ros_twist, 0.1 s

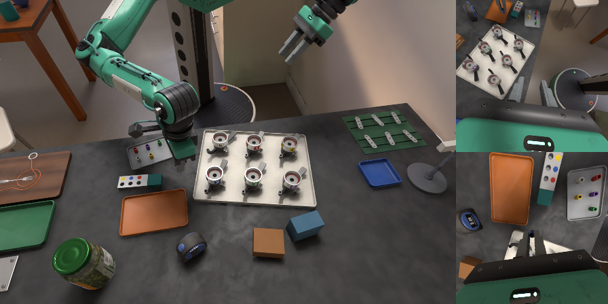R 551 -658 105, -4 -13 -99, -93 37 -1, 11. L 591 -253 260, -32 -51 -80, -85 53 0, 35. Camera 902 -853 655, -41 46 -79, 74 67 0

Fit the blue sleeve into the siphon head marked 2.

right_twist: {linear: {x: 0.152, y: 0.143, z: 0.059}, angular: {x: 0.02, y: 0.01, z: 0.18}}
right_gripper: {position: 0.000}
left_twist: {linear: {x: 0.000, y: -0.001, z: 0.000}, angular: {x: 0.00, y: 0.00, z: 0.00}}
left_gripper: {position: 0.035}
